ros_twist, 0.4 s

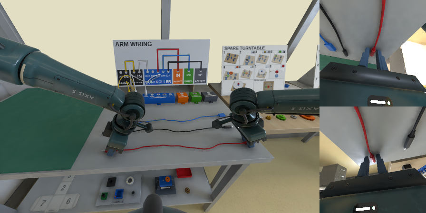R 376 -349 15, 0 -48 -88, 100 1 0, 21. L 367 154 15, 0 48 -88, -100 -1 -1, 21. Base. Camera 115 -4 376, 81 -4 -59, -5 -100 0

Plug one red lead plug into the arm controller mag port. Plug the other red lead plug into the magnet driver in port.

right_twist: {linear: {x: -0.001, y: 0.000, z: -0.002}, angular: {x: 0.01, y: -0.01, z: 0.00}}
right_gripper: {position: 0.000}
left_twist: {linear: {x: -0.001, y: 0.000, z: -0.002}, angular: {x: -0.01, y: 0.00, z: 0.00}}
left_gripper: {position: 0.001}
cmd_vel: {linear: {x: 0.000, y: 0.000}, angular: {z: 0.000}}
